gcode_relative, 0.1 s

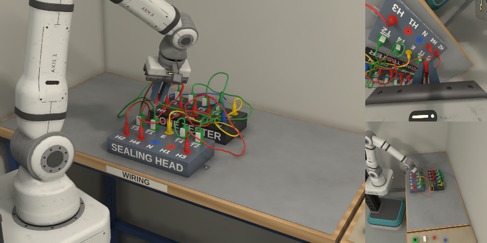R 447 42 191, 3 41 -91, -87 46 17, 11. Base. Camera -534 -1001 805, 65 63 -43, 70 -71 2

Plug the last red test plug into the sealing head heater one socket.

G91 G1 X1.5 Y-11.4 Z-2.0 A1.0 B-2.6 C2.2 S0.0
